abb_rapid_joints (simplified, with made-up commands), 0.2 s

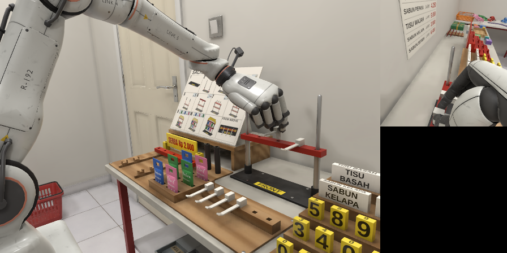R joints -11 20 93 -73 72 118, 739 -40 184, 49 -5 -87, -5 -100 3, 1, tips 22 50 176, 23 81 178, 9 64 89, -14 61 79, -31 60 72. Torso joints 382. Base. Camera 89 -515 376, 57 79 -22, 80 -60 -7
MoveAbsJ [-11.2,20.2,93.0,-72.8,72.4,118.1], v10, fine, tool0;
g_MoveTo 1.2;
Set_thumb [21.8,49.9,176.3];
Set_index [22.9,80.9,177.6];
Set_middle [9.1,64.0,88.8];
Set_ring [-14.1,60.7,79.4];
Set_little [-31.1,59.7,72.0];
Set_torso [381.7];
Set_base [0.0,0.0,0.0];

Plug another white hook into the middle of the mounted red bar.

MoveAbsJ [-10.9,20.3,93.0,-72.2,71.8,117.4], v20, fine, tool0;
g_MoveTo 0.1;
Set_thumb [22.7,56.0,174.8];
Set_index [23.7,74.7,175.8];
Set_middle [9.0,64.5,88.7];
Set_ring [-14.3,60.5,79.5];
Set_little [-30.6,59.7,71.9];
